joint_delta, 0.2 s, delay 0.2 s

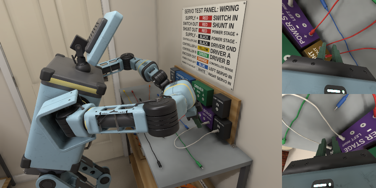R joints 130 38 -106 98 -105 74 -84, 611 -216 87, 41 -10 -91, 52 84 14, 20. L joints 126 19 -103 92 -109 58 -59, 612 5 81, 49 -25 -84, -50 70 -50, 20. Torso joints 408. Base. Camera 185 -853 594, 20 89 -41, 96 -26 -7

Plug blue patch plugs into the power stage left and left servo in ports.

R492396499447524609715500 L540568460535556631594500 B500500500
